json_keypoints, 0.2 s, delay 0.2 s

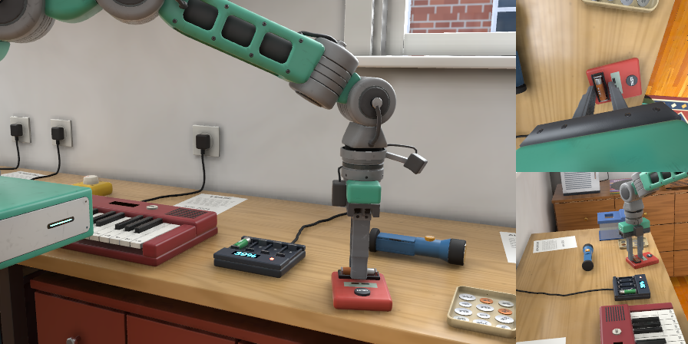R 570 360 38, 0 0 -100, 33 -94 0, 30. Camera 791 -468 355, -43 88 -19, 90 43 1
{"arm": {"points": [570.0, 360.5, 158.0, 561.6, 383.8, 38.0, 578.2, 337.0, 38.0]}}

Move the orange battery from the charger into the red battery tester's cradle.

{"arm": {"points": [570.2, 360.8, 162.0, 561.8, 384.4, 42.1, 578.4, 337.6, 42.0]}}
